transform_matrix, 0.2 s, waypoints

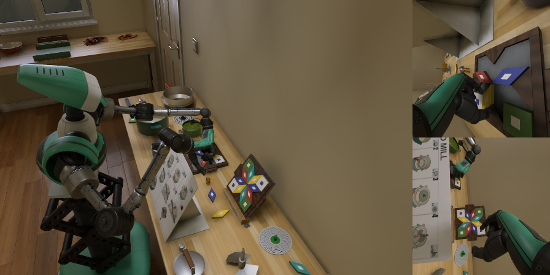R 542 -307 316, 37 -26 -89, 57 82 0, 28, tips 15 17 125, 15 77 126, 6 44 74, -10 40 66, -21 39 59. L 644 98 37, 43 -18 -89, 57 82 11, 24, tips 15 -19 124, 15 -74 125, 6 -43 73, -10 -41 63, -22 -39 57. Base. Camera 400 -1152 1073, 13 80 -59, 98 -18 -2
right matrix: -0.729 0.574 0.373 0.542 0.513 0.819 -0.257 -0.307 -0.453 0.004 -0.892 0.316; gripper: 0.028; thumb: 0.015 0.017 0.125; index: 0.015 0.077 0.126; middle: 0.006 0.044 0.074; ring: -0.010 0.040 0.066; little: -0.021 0.039 0.059
left matrix: -0.702 0.568 0.429 0.644 0.550 0.816 -0.180 0.098 -0.452 0.109 -0.885 0.037; gripper: 0.024; thumb: 0.015 -0.019 0.124; index: 0.015 -0.074 0.125; middle: 0.006 -0.043 0.073; ring: -0.010 -0.041 0.063; little: -0.022 -0.039 0.057
base: 0.000 0.000 0.000

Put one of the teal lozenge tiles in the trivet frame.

right matrix: -0.725 0.584 0.366 0.542 0.523 0.812 -0.260 -0.307 -0.449 0.003 -0.893 0.316; ring: -0.010 0.040 0.065; little: -0.022 0.039 0.059
left matrix: -0.708 0.563 0.426 0.643 0.544 0.820 -0.181 0.098 -0.451 0.104 -0.886 0.078; gripper: 0.031; thumb: 0.015 -0.015 0.124; index: 0.015 -0.079 0.125; middle: 0.006 -0.043 0.075; ring: -0.010 -0.041 0.065; little: -0.022 -0.039 0.060
